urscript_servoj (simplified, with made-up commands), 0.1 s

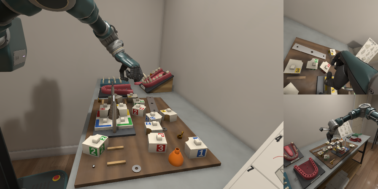R joints 115 39 -121 109 67 -79 106, 567 -154 972, -1 0 -100, 83 -56 -1, 14, tips 18 26 106, 17 68 108, 6 43 74, -10 40 66, -21 40 59. Torso joints 663. Camera 378 -785 1151, 34 88 -34, 94 -35 5
servoj([2.0060, 0.6776, -2.1054, 1.9021, 1.1719, -1.3802, 1.8581])
rq_move(217)
set_thumb([0.018, 0.026, 0.106])
set_index([0.017, 0.068, 0.108])
set_middle([0.006, 0.043, 0.074])
set_ring([-0.010, 0.040, 0.066])
set_little([-0.021, 0.040, 0.059])
set_torso([0.663])

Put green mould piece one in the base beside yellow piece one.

servoj([1.9557, 0.6877, -2.1159, 1.8399, 1.0967, -1.1788, 1.6408])
rq_move(218)
set_thumb([0.017, 0.027, 0.106])
set_index([0.018, 0.068, 0.108])
set_middle([0.007, 0.043, 0.073])
set_ring([-0.010, 0.040, 0.065])
set_little([-0.021, 0.039, 0.060])
